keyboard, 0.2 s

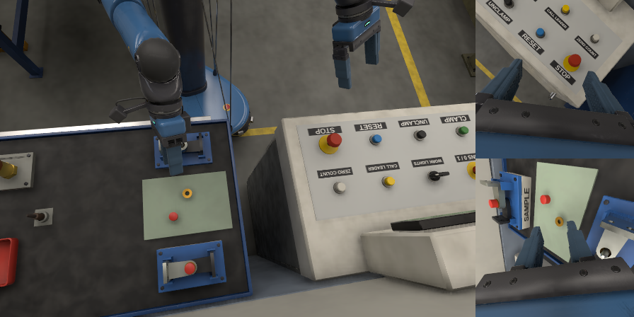R -89 572 155, 6 76 -65, -43 60 67, 38. L 333 482 368, 44 76 -47, -73 0 -68, 94. Base. Camera 676, 10 95 29, 99 -10 0

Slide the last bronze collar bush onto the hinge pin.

R> d7 f6 s13 k1 q14 j12
